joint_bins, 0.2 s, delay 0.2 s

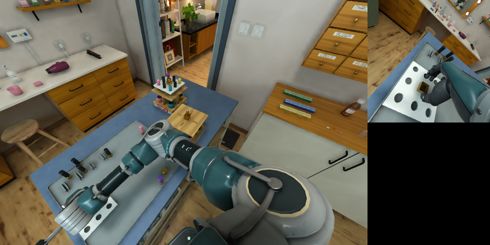R joints 63 4 -104 92 22 -74 91, 485 181 52, 0 0 -100, 97 25 0, 41, tips 15 18 125, 24 75 125, 6 75 125, -10 41 66, -22 39 60. Torso joints 856. Base. Head -39 48. Camera 158 -51 715, 50 -42 -76, -63 -78 2

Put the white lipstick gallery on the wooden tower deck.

126 127 127 125 126 130 128 74 128 135 128 128 121 128 128 121 128 128 128 128 128 128 128 128 128 128 128 128 128
